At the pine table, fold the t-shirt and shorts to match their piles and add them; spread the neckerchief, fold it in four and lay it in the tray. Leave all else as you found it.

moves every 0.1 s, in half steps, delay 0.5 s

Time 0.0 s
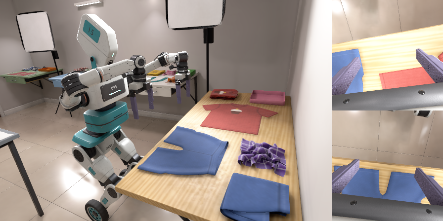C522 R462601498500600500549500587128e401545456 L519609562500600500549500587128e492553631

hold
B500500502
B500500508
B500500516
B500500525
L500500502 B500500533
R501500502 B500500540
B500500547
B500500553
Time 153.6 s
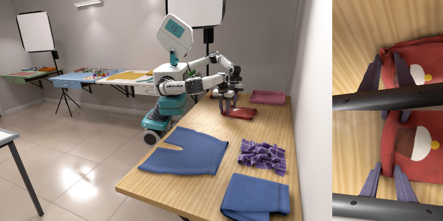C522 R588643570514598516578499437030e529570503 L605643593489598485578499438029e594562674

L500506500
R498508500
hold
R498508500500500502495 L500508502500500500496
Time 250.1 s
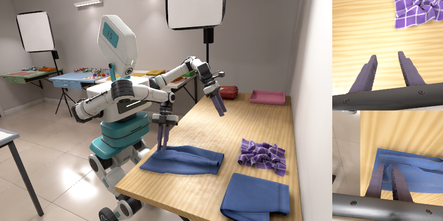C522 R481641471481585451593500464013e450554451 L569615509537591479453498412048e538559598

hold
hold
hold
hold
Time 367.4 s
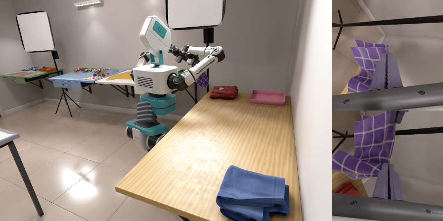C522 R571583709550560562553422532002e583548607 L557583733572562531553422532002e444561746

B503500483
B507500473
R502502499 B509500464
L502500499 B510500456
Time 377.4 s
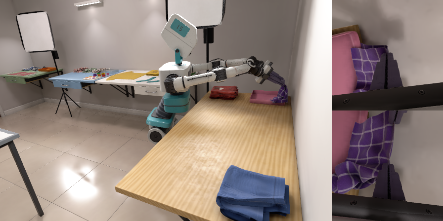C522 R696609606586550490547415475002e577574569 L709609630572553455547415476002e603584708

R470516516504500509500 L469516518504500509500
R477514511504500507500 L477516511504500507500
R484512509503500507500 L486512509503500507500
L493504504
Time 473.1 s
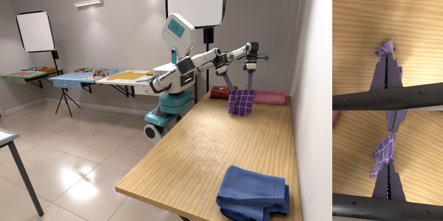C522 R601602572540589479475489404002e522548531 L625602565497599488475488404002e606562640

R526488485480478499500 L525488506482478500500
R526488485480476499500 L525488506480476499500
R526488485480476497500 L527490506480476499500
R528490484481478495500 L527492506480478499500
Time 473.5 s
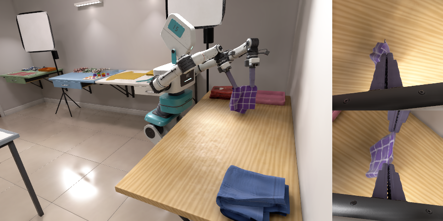C522 R605597569543587475494475403002e523547533 L630597567499597475494475403002e612562650

R531492482482478496500 L527492506482478498500
R531494482482476496500 L529492507482476496500
R530494484481476495500 L529492507481476495500
R534494487481476494500 L529494509481476494500
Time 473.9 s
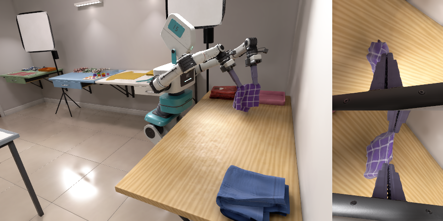C522 R611594566548583470511461409002e524546534 L636594568505592460511460409002e617564661

R538494488483476494500 L531494509483476494500
R538494488483478492500 L531496507483476492500
R537494490482478490500 L529496507483476492500
R537496492482476490500 L529496509484476490500
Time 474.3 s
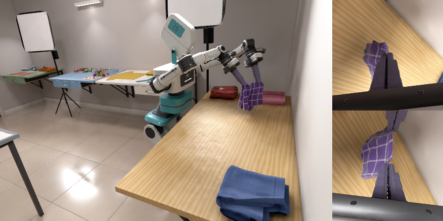C522 R618593562556577468525448419002e524547534 L642593569515585449525447419002e620567671

R539496491484476490500 L531498507484478490500
R537498490486480491500 L527498506486480491500
R532498493488482491500 L523498505488482491500
R524498495492486492500 L517498506491486494500
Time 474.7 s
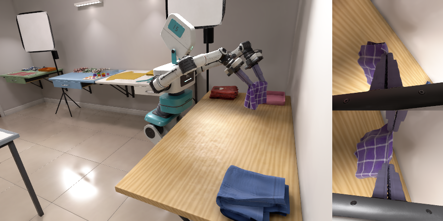C522 R627592560566569469535436432002e524549532 L649591571530576442536435433002e622569679

R515500497495492495500 L512500503495490497500
R508500500497496497500
hold
hold
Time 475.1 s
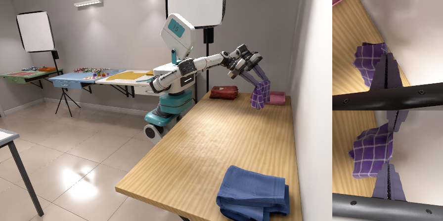C522 R635591558575560473541426447002e524552530 L655591573545567440540425447002e622571684

hold
hold
hold
hold
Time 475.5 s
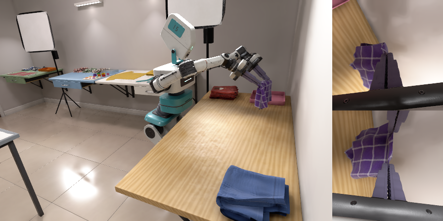C522 R637591557578558475541423450002e524553529 L656591573548565441542424451002e622572684

hold
hold
hold
hold
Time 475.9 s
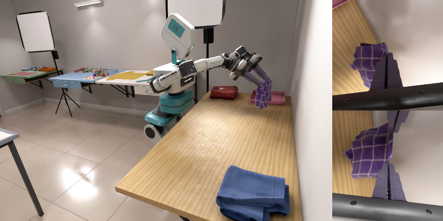C522 R637591557578558475541423450002e524553529 L656591573548565441542424450002e622572684

hold
R503484503499498498507 L503484503497500497500
R506464508497498495530e497480512 L504466507495498497500
R506442512493498494500 L504444511493498494500
R500432508491498494534 L505432513494498492500
R484436498495498497500 L505428513493496494500
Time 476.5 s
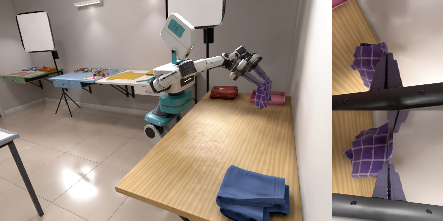C522 R637591557578558475541423450002e524553529 L656591573548565441542424450002e622572684

R465446490498498500510 L505434513495496495500
R449460482 L506446512497496495500
R437472477498500501500 L506458512499496498500
R433482472 L504464511498496500500e493480503
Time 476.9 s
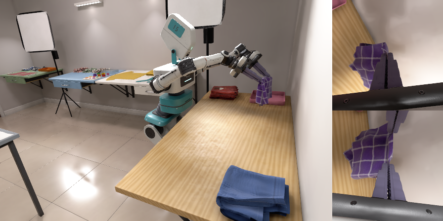C522 R638581559580554474539420454016e523548532 L657582575551560439539420454002e621569686

R433490468499500504500 L504468509e494484507
R435496460 L504472507499498498500
R441504455501500504500 L504474507499498498500
R442512450501500506500 L503478507499498498500
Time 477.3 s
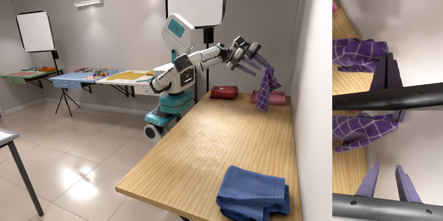C522 R629571556581553474539419456037e514545528 L658568578555557438538418458002e620565686

R446516449502500509500 L503482505498498500500
R456520453502500509500e450516478 L503488503498498500500
R465522457503502507500 L501492502
R475518467501502504500
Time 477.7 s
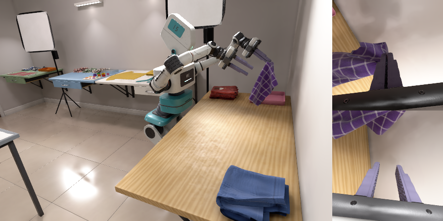C522 R614569549580554474540419456037e500546520 L659562580556555439538417459002e619561686

R482514479501500504500
R492508490 L502500500
hold
hold
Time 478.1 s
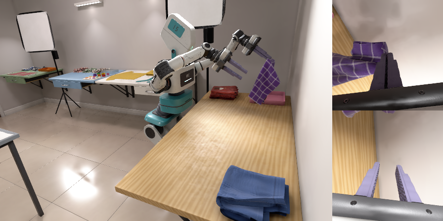C522 R603572538577558474544422455037e489551514 L660558581557555439538416461002e619560686

hold
hold
hold
R500498500
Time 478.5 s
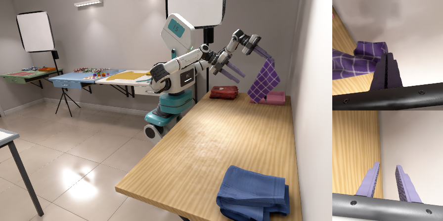C522 R600575534576560475546424455037e487552513 L660558581557554439538416461002e619560686

hold
hold
hold
hold
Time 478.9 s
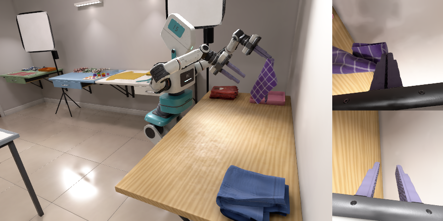C522 R600575534576560475546424455037e487552513 L660558581557554439538416461002e619560686

hold
hold
hold
hold
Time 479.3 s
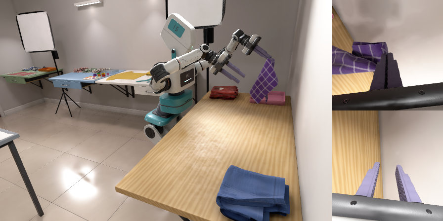C522 R600575534576560475546424455037e487552513 L660558581557554439538416461002e619560686

hold
hold
hold
hold
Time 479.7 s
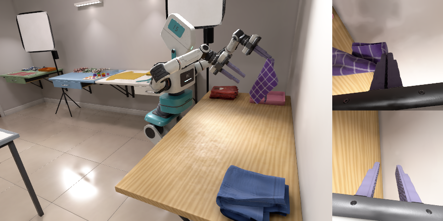C522 R600575534576560475546424455037e487552513 L660558581557554439538416461002e619560686

hold
hold
hold
hold
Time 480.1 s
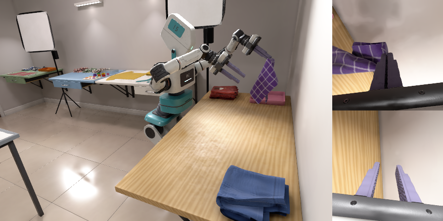C522 R600575534576560475546424455037e487552513 L660558581557554439538416461002e619560686

hold
hold
hold
hold
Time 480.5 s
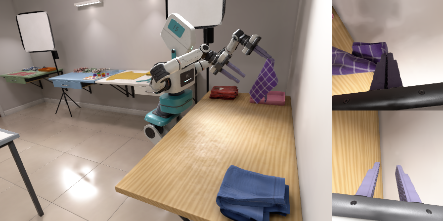C522 R600575534576560475546424455037e487552513 L660558581557554439538416461002e619560686

hold
hold
hold
hold
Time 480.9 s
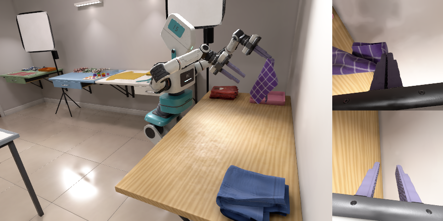C522 R600575534576560475546424455037e487552513 L660558581557554439538416461002e619560686

hold
R492504490 L497516497
R485508478502498500500 L492534492
R475514467501498502500 L483550484501500502500
R468518462503498505500 L474556478505500503500
R464524459503496505500 L464552469505500503500
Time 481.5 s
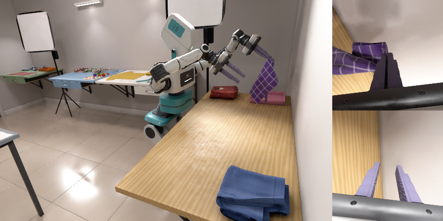C522 R600575534576560475546424455037e487552513 L660558581557554439538416461002e619560686

R462526458503496505500 L455544463505502505500
R462528460505496505500 L450536460505502505500
R463528463507496506500 L452536460505502505500e496492462
R465526463505498505500 L452540460505502505500
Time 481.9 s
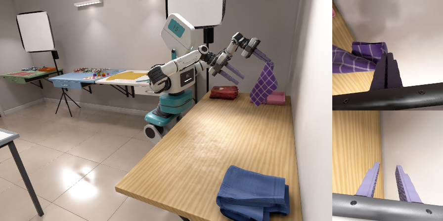C522 R596577528575561476547424455037e480557511 L657566578557556439539417460002e620564685

R465524463505498505500 L454538461505502505500
R463526463506498508500 L455542463506502508500
R463526463506498508500 L455544463506502508500
R465524465504498507500 L455544463507502506500
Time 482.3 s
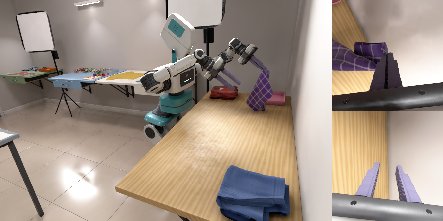C522 R588583520574565481551428454037e470564508 L647575570555560441541420457002e620564678

R467524464504498507500e472512504 L455544463505502505500
R469524464504498507500 L457546463505502505500
R471522467504498507500 L457546465507500506500
R470522469506498508500 L457544465507500506500
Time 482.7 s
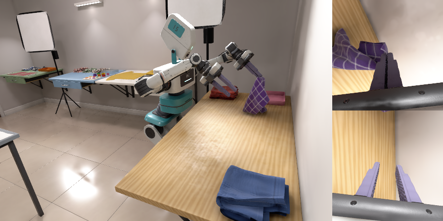C522 R581588512571568484555432452037e464569508 L638583563551564443543423453002e619564671

R473522467507498506500 L457546465507502506500
R477522468505498505500 L459548466505502505500
R477520468504498507500 L459546466505500505500e482510455
R476520470504498507500 L459546466505500505500e479506456
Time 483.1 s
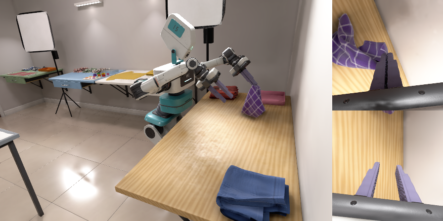C522 R572594503567573489560437450037e457573509 L627595554547569446546428448002e617566658

R478522470504498507500 L457548465507502506500
R482520473504498507500 L456548467507502506500
R481520475504498507500 L458548468505502505500
R483520478504498507500 L459548466504502507500
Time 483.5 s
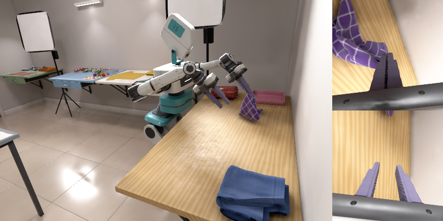C522 R566598496564576494563442449037e454575509 L618605546544574449549433445002e613569648

R484518480504500507500 L457548465504502507500
R486518482504498507500 L455546465504504507500
R486520482504498507500 L455546465504504509500
R487520485506498508500 L455546463504504511500
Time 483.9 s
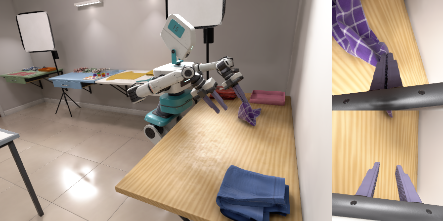C522 R562603490560580498567448448037e454577509 L608616538541578453551438441002e608572638

R489518487506498508500 L457546465503504513500
R491516488504498507500 L460540468503504513500
R492514490504498507500 L466534472504504511500
R496510493503498505500 L472526479502504509500
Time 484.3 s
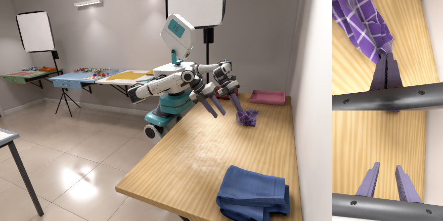C522 R558607486556583502571453447037e455577509 L598626531535582455553443437002e602577629

R497508497501498504500 L483518486501502506500
R498504500501500502500 L491508494
hold
hold
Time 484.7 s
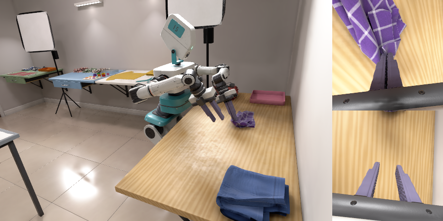C522 R556611483551586506574460446037e457577508 L589636523526587457557450434002e595583622

hold
hold
hold
hold
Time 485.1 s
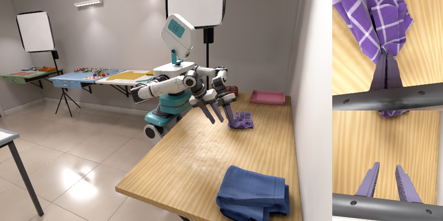C522 R555613482549587508576463446037e458577508 L586639521522588458557453433002e594584621

hold
hold
L500500498500500500526
hold
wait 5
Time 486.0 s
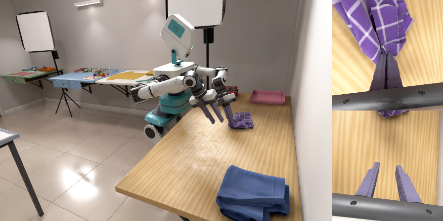C522 R555613482549587508575463446037e458577508 L586639520522588457557453433002e593584621

hold
L501482502502502500500
L503462505503502503504
L506448512507504504500
L508440518509506504507
L516444528513506505500
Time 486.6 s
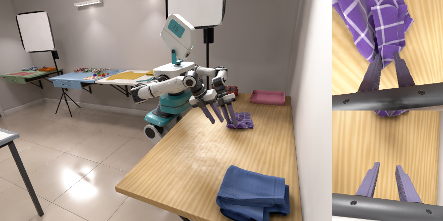C522 R555613482549587508575463446037e458577508 L586639520522588457557453433028e593584621

L524456538517508506500
L534472549517508506500
L541486555516508504500
L545494554514506503500
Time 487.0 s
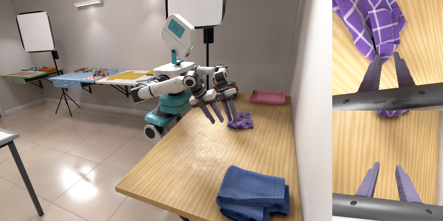C522 R555613482549587508575463446037e458577508 L587629523519590461556458429035e593578621

L547496554512506503500
L549496554512506503500
L547498554512506503500
L547498552512506503500
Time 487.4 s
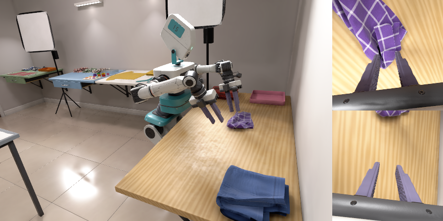C522 R555613482549587508575463446037e458577508 L593622532513595470554468422035e595575623

L547500552513506505500
L547502552513504505500
L547506552513504505500
L544520549515506506500
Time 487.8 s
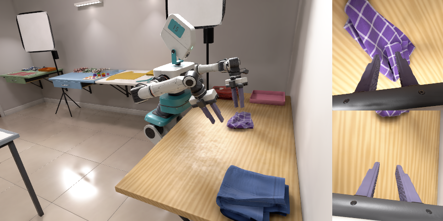C522 R555613482549587508575463446037e458577508 L605621545510597479550477416035e603574632

L541534544513506505500
L535538537511504505500
L528534531509504504500
L519528523507504504500
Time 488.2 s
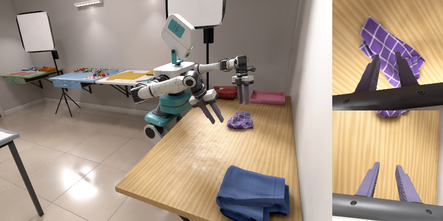C522 R555613482549587508575463446037e458577508 L615621557505599488547487413035e608574637

L515520516505502503500
hold
hold
L500500500
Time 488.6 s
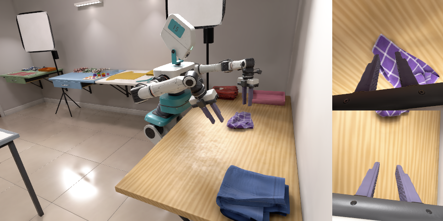C522 R555613482549587508575463446037e458577508 L623629565501600497544497410035e610577639

hold
L500502500
L500508498
L500518498
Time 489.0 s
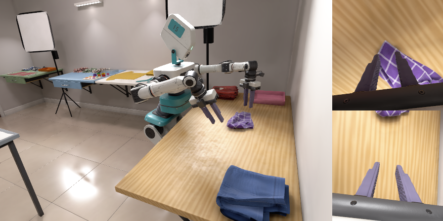C522 R555613482549587508575463446037e458577508 L625631567499600500543500410035e610578640

L498530500
L498536500
L500534500
L500530500
L500524498
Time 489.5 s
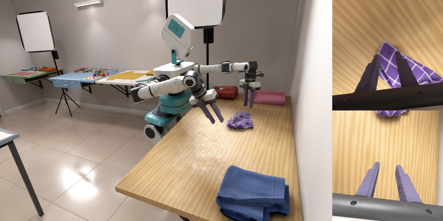C522 R555613482549587508575463446037e458577508 L625633567499600500543500410035e611579640

L499516498
L498508500
hold
hold
